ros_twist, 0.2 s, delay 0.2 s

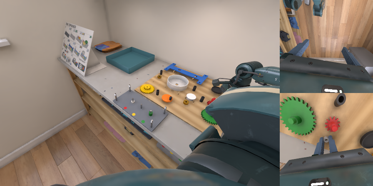R 166 -609 20, 0 0 -100, 77 -63 -1, 16. L 289 269 150, 0 0 -100, 0 100 0, 110. Base. Head -36 42. Camera 97 -49 458, 60 -44 -67, -59 -81 0

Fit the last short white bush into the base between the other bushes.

right_twist: {linear: {x: 0.104, y: 0.140, z: 0.115}, angular: {x: 0.00, y: 0.00, z: 0.00}}
right_gripper: {position: 0.000}
left_twist: {linear: {x: 0.000, y: 0.000, z: 0.000}, angular: {x: 0.00, y: 0.00, z: 0.00}}
left_gripper: {position: 0.110}
cmd_vel: {linear: {x: 0.000, y: 0.000}, angular: {z: 0.00}}
head: {pan: 0.00, tilt: 0.00}
